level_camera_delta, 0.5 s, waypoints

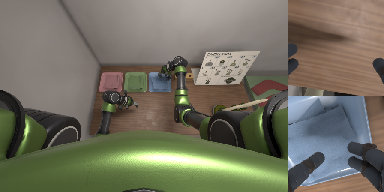R 179 803 483, 2 100 3, 98 -2 -20, 31, tips 0 -25 145, 12 24 146, -12 24 147. L -114 770 211, -2 100 0, 100 2 9, 105, tips 0 62 146, 12 -61 147, -12 -61 147. Base. Head 0 69. Camera 897, 0 93 36, 100 0 0

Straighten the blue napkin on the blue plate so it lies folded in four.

R505541573496495497501t500500500i500500500m500500501 L500500500500500500501t500500500i500500500m500500500 B500500500
